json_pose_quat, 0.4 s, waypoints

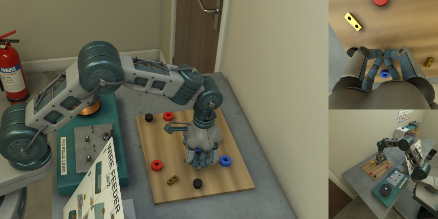R 686 51 36, 0 0 -100, 81 58 0, 12, tips 0 -15 157, 16 0 157, 0 15 157, -15 0 157. Base. Camera 397 -698 959, 17 72 -67, 98 -21 2
{"arm": {"position": [0.686, 0.051, 0.036], "rotation": [0.002, 0.458, 0.889, 0.001], "gripper": 0.012, "thumb": [0.000, -0.015, 0.157], "index": [0.016, 0.000, 0.157], "middle": [0.000, 0.015, 0.157], "ring": [-0.015, 0.000, 0.157]}, "base": [0.000, 0.000, 0.000]}

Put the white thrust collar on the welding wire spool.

{"arm": {"position": [0.670, 0.066, 0.063], "rotation": [0.020, 0.440, 0.898, 0.012], "gripper": 0.000, "thumb": [0.000, 0.003, 0.147], "index": [-0.011, 0.000, 0.140], "middle": [0.000, -0.012, 0.140], "ring": [0.012, 0.000, 0.140]}}
